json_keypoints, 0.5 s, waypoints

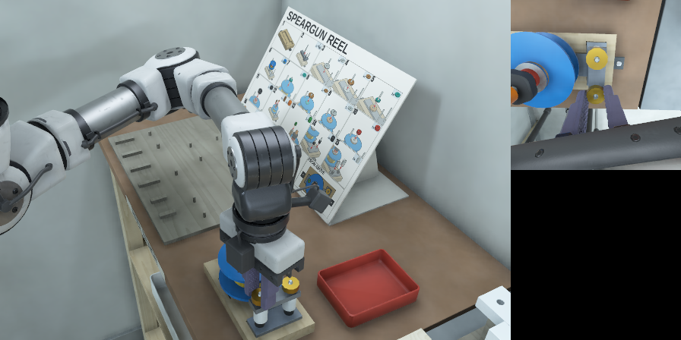R 496 -267 953, 0 0 -100, 5 -100 0, 23. Base. Camera 191 -638 1503, 51 64 -58, 78 -62 0
{"arm": {"points": [496.4, -267.0, 1072.9, 494.9, -245.7, 952.9, 497.0, -288.6, 953.0]}, "base": [0.0, 0.0, 0.000]}

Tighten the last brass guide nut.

{"arm": {"points": [497.4, -267.7, 1073.0, 500.6, -258.3, 953.0, 493.2, -276.8, 953.0]}}
